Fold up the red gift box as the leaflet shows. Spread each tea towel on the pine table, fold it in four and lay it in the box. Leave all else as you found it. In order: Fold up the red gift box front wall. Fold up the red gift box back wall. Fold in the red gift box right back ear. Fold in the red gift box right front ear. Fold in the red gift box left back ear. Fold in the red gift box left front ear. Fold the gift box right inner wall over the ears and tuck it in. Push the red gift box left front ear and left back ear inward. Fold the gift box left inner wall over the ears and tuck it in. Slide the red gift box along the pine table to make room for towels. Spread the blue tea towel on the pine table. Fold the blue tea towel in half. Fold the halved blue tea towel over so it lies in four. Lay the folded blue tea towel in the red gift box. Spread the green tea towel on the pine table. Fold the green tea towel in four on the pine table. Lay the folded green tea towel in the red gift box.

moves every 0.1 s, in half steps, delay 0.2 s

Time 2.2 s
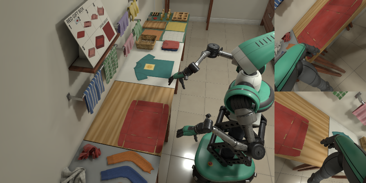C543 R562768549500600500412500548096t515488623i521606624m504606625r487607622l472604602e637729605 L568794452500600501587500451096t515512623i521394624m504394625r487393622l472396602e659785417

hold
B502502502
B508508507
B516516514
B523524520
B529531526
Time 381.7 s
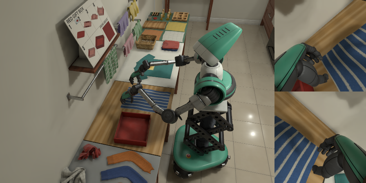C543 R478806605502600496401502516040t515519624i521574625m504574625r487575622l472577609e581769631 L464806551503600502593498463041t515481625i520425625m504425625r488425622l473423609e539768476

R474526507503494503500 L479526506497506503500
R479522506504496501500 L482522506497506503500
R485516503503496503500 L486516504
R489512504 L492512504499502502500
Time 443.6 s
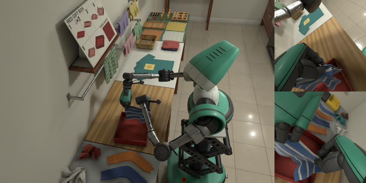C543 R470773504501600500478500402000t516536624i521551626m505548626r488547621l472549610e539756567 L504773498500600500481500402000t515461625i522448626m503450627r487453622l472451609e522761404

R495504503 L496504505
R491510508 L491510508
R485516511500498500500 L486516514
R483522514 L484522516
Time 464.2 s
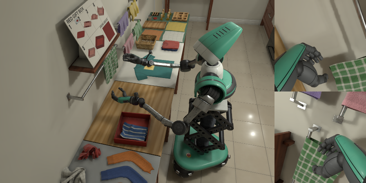C543 R465738611434458437434492574040t515519625i521574626m504574625r487575621l473577609e593783628 L447764540450482585586482547040t515481624i521425625m504425625r488425621l472423609e555778457

R476526501502504486500e485512459
R475532508500506484500e485512459
R471540515498510480500e483510455
R474542515495512481500e486508457
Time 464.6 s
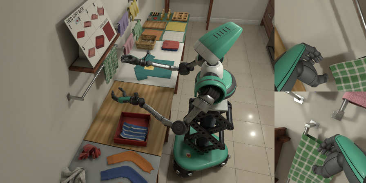C543 R460742610431464437434496575040t515519625i521574626m504574625r487575621l473577609e590785620 L447764540450482585586482547040t515481624i521425625m504425625r488425621l472423609e555778457

R480540514495512481500e490506463
R481540516494512482500e490506465
R486536517496512483500e490504468
R487534515496512486500e492502472
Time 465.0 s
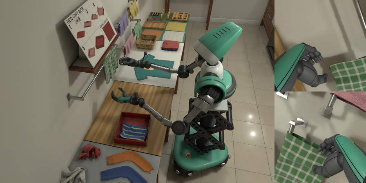C543 R455752613422473443440507579040t515519625i521574626m504574625r487575621l473577609e587787613 L447764540450482585586482547040t515481624i521425625m504425625r488425621l472423609e555778457

R491528514495510488500e494502476
R494524510495508490500e495502481
R496518507496506492500e496500486
R498510506500506494500e498500490
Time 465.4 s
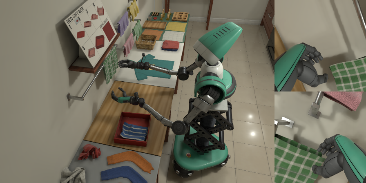C543 R452759617416480450447516583040t515519625i521574626m504574625r487575621l473577609e586787608 L447764540450482585586482547040t515481624i521425625m504425625r488425621l472423609e555778457

Re500500494
hold
hold
hold
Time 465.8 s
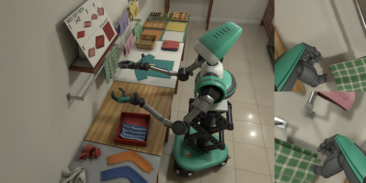C543 R451762618414482453450518585040t515519625i521574626m504574625r487575621l473577609e586787607 L447764540450482585586482547040t515481624i521425625m504425625r488425621l472423609e555778457

hold
L500496500502500501500
L500488503503500503500
L500480506505502507500
L502470507507504511500e498504509
L502464507508504515500e497504510
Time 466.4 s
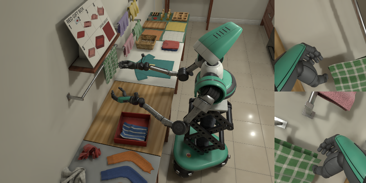C543 R451761618414482453450518585040t515519625i521574626m504574625r487575621l473577609e586787607 L447761540451479585587483546040t515481624i521425625m504425625r488425621l472423609e555778458

L502456510509506518500e497506516
L505456512509508518500e499512523
L507456514509508518500e501514524
L508458515507510516500e501514527
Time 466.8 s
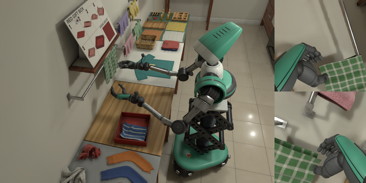C543 R451761618414482453450518585040t515519625i521574626m504574625r487575621l473577609e586787607 L448752542458469585590491542040t515481624i521425625m504425625r488425621l472423609e555780461

L507462516506510515500e501514530
L506470518502510513500e501514533
L505480519499510510500e501514533
L501488517498510506500e501514533
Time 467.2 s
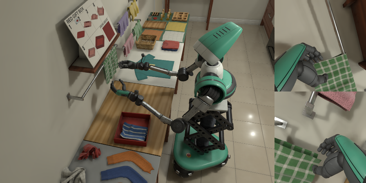C543 R451761618414482453450518585040t515519625i521574626m504574625r487575621l473577609e586787607 L449744546468462586594500535040t515481624i521425625m504425625r488425621l472423609e555782467

L496498515494508500500e504514532
L491510511494506495500e504512532
L488516508494502492500e504510532
L481526505492498488500e505510531
